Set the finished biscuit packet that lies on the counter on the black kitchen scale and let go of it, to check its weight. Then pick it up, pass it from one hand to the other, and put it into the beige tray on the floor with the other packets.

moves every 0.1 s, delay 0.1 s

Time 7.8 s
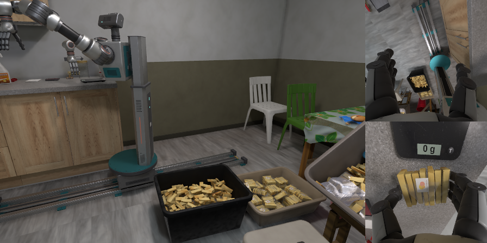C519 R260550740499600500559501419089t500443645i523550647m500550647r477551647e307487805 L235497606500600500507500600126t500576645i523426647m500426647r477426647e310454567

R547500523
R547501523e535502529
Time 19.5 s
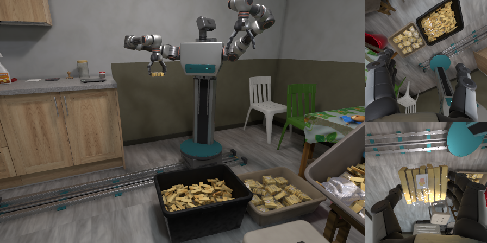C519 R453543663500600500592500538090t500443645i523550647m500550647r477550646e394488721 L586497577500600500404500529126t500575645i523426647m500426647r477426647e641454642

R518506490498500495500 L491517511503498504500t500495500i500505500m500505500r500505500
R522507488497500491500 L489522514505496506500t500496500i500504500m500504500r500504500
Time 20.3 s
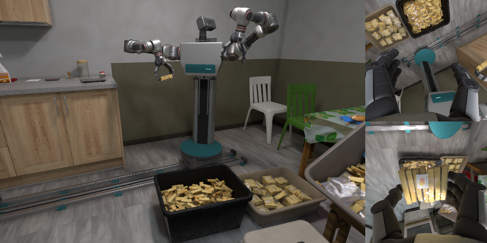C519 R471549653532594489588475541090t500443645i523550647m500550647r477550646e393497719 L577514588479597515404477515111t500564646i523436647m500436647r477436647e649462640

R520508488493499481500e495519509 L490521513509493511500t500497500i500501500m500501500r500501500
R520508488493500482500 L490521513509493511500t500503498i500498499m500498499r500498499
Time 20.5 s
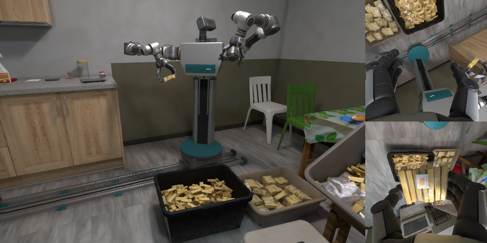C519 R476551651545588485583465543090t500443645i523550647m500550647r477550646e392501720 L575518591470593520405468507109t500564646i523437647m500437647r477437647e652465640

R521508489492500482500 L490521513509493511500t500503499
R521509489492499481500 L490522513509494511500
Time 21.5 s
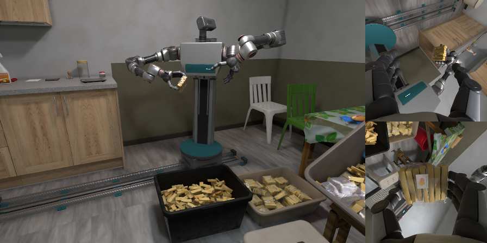C519 R500560638589535471545432558090t500443645i523550647m500550647r477550646e395534719 L562542606430563534429438469114t500566645i523435647m500435647r477435647e666487640

R522510488493500481500 L489521514508493511500
R523510488493500481500 L488521514509493510500e508530501
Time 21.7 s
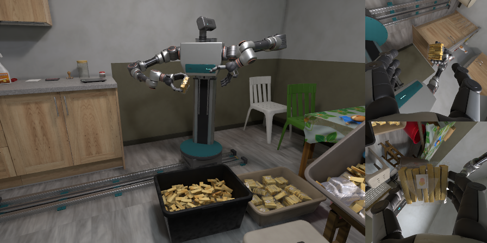C519 R505561635593521470535429561090t500443645i523550647m500550647r477550646e399545719 L559546609423555534436434461114t500566645i523435647m500435647r477435647e668492640

R523509488493500482500 L487520513509493510500e506533500
R522508489493500483500 L487519512508493510500e504530500
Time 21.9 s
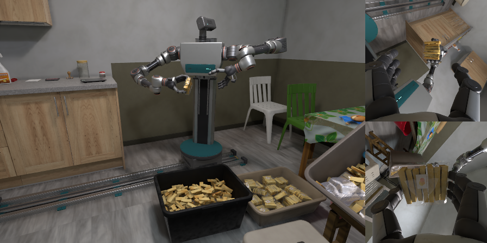C519 R510563632595506470525428565090t500443645i523550647m500550647r477550646e406558718 L556551612418547533443432453114t500566645i523435647m500435647r477435647e670498640

R521506489494501485500 L485517512507494510500e501526498
R521505490495501487500 L483515511507495508500e499525498
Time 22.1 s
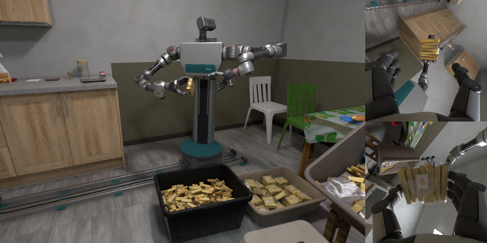C519 R515565630595492471515429569090t500443645i523550647m500550647r477550646e414568718 L553555615413538531451432446114t500566645i523435647m500435647r477435647e671504640

R522503491497500490500e520518498 L481512510505496506500e495523495
R522501491498500493500e526518491 L480510509503498504500e493520494
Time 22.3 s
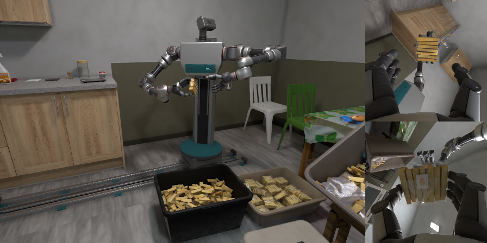C519 R519565628594481471508431571090t500443645i523550647m500550647r477550646e422575717 L549558617410531530457432441114t500566645i523435647m500435647r477435647e671510640

R518498493498500496500 L483507507502499503500e493513494
R512498496 L488504504e495509496
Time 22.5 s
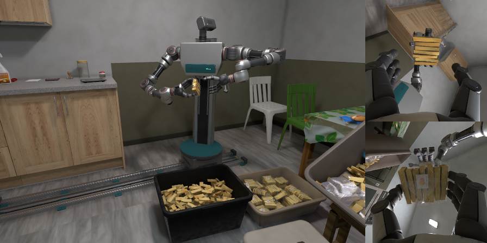C519 R524566626593476472504431573090t500443645i523550647m500550647r477550646e427579714 L545560619408527529460432439114t500566645i523435647m500435647r477435647e669514638

R506498498 L494502502
L498500501
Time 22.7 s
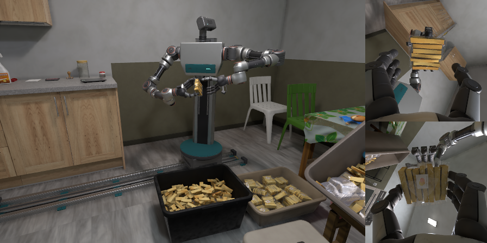C519 R527565625592474472503432573090t500443645i523550647m500550647r477550646e430581713 L542561620408526529462432438114t500566645i523435647m500435647r477435647e668516637

hold
L500500500
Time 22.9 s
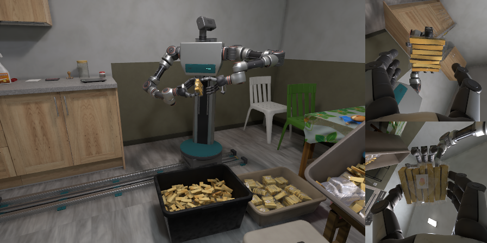C519 R527565624592474472504432573090t500443645i523550647m500550647r477550646e430581713 L541561620408526529462432438114t500566645i523435647m500435647r477435647e668517637

L499501500t500496500i500503500m500503500r500503500
L494503501501499499500t500494500i500505500m500505500r500505500e497505498
L489505503502499499500i500505500m500505500r500505500e494509496
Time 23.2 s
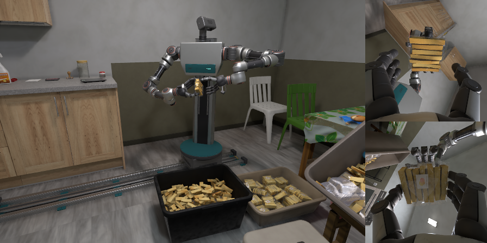C519 R527565624592474471504432573090t500443645i523550647m500550647r477550646e430581713 L541561620408526529462432438112t500566645i523436647m500436647r477436647e667517637

L485506504i500505500m500505500r500505500e490512494
L483507504501500500500i500505500m500505500r500505500e489512493
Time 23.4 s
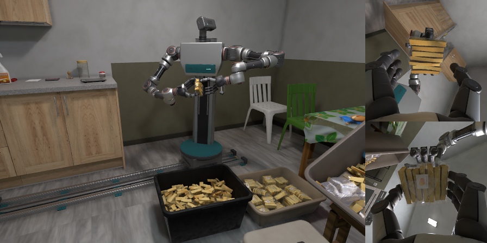C519 R527565624592474471504432573090t500443645i523550647m500550647r477550646e430581713 L539562621408526528462433436105t500562645i523439646m500439646r477439646e666519636

L485506503t500498500i500505500m500505500r500505500e491509494
L489505502t500498500i500505500m500505500r500505500
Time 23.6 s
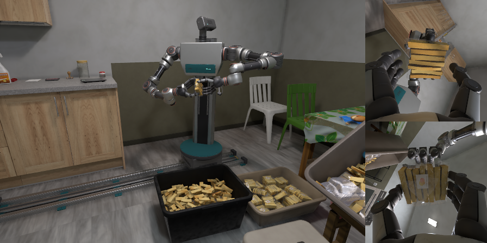C519 R527565624592474471504432573090t500443645i523550647m500550647r477550646e430581713 L535564622408526529461433436101t500561645i523442646m500442646r477442646e664521635

Lt500497500i500505500m500505500r500505500
Lt500496500i500506500m500506500r500506500
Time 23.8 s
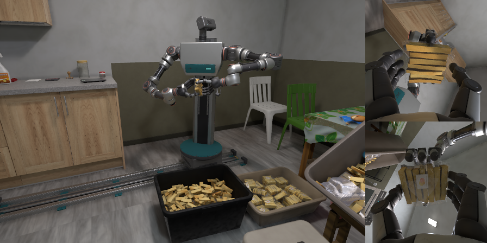C519 R527565624592474471504432573090t500443645i523550647m500550647r477550646e430581713 L533565622408526529461434436097t500560645i523445646m500445646r477445646e662523634

Lt500496500i500506500m500506500r500506500
L500500500t500496500i500506500m500506500r500506500
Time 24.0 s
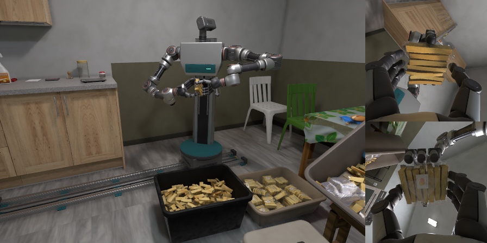C519 R527565624592474471504432573090t500443645i523550647m500550647r477550646e430581713 L532565622408526529461434436092t500558645i523448646m500448646r477448646e662523634

Lt500498500i500506500m500501500r500500501
Li500501500m500501500r500502500
Lt500493500i500502500m500503500r500504500
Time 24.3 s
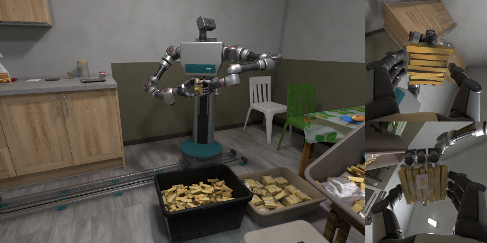C519 R527565624592474471504432573090t500443645i523551647m500551647r477551646e430581713 L532565622408526529462434436088t500556645i523451646m500450646r477450646e662523634

Lt500489501i500504500m500506500r500507500
Lt500489501i500506501
Lt500488500i500508500m500508500r500509500
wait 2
R500501501t500506501i500498500m500497500r500497501
R499501501t500501500i500499500m500499500r500499500
Rt500499500i500501500m500501500r500501500
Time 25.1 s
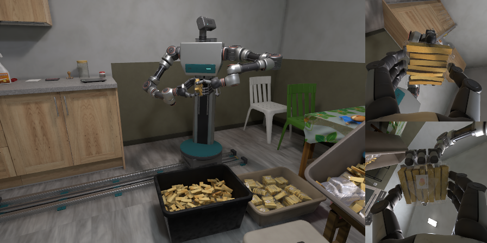C519 R527565625592474471504432573092t500441645i523551647m500551647r477552647e430581713 L532565622408526529461434436085t500554645i523452646m500451646r477450646e662523634

Ri500501500m500501500r500501500
Rt500499500i500502500m500502500r500502500
R498501500t500499500i500503500m500503500r500502500 L501499499
R493502502t500494500i500509500m500509500r500509500 L507498498
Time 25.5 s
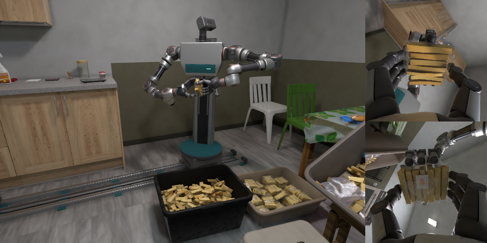C519 R527565625592474472504432573096t500439645i523553647m500553647r477553647e430581713 L532565622408526529461434436084t500554645i523452646m500452646r477451646e662523633

R487503504t500491500i500512500m500512500r500512500 L514496496
R483504506t500491500i500511500m500511500r500511500 L522495494500500499500
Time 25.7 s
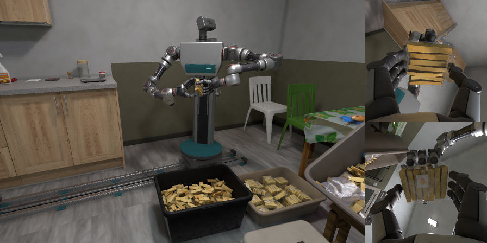C519 R526566625592474472504432573101t500438645i523556647m500556647r477556647e429581714 L533565622408526529462434436084t500554645i523453646m500452646r477452646e663522634

R481505506i500508500m500508500r500508500 L529495493499501498500
R483505505 L538498495497502496500
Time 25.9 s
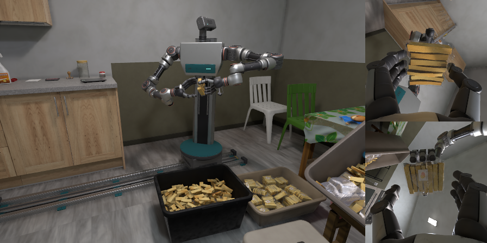C519 R522566626592474471504432573115t500432645i523565647m500565647r477564647e427580716 L538564620408526528461434436083t500554644i523453646m500452646r477452646e666522637

R488503504 L545503497495504493500
R494502502 L547510501492506490500
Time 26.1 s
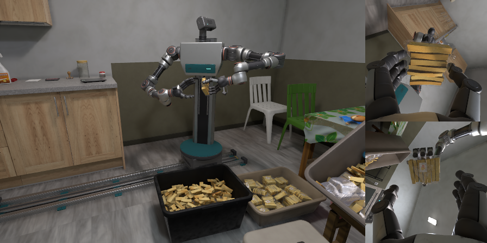C519 R518568627592474471504432573121t500430645i523568647m500569647r477568647e425579718 L546563619409530529459434438083t500554644i523453646m500453646r477452646e671520641

L545515505491507488500
L543519508491507486500
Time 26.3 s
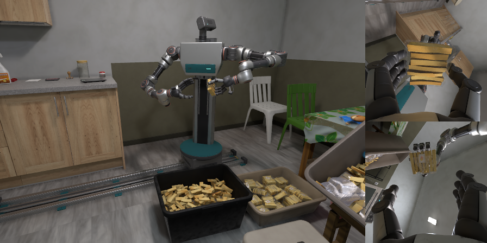C519 R517568628592474471504432573122t500429645i523569647m500569647r477569647e425579719 L557565619413538531452433443083t500553644i523453646m500453646r477452646e676517646

L542521509490507486500
L542522510490508486500
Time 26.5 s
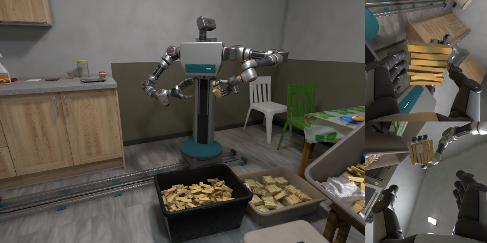C519 R517568628592474471504432573123t500429645i523569647m500569647r477569647e425579719 L566569621418548532442435450083t500553644i523453646m500453646r477452646e680515650

L542522510490508486500
L542522510490507486500
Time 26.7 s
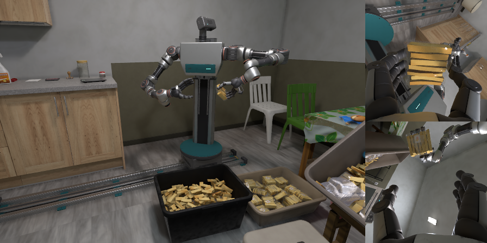C519 R517568628592474471504432573123t500429645i523569647m500569647r477569647e425579719 L576574623425558532433438459083t500553644i523453646m500453646r477452646e683514655

L542522510490507485500
L542522511491507485500
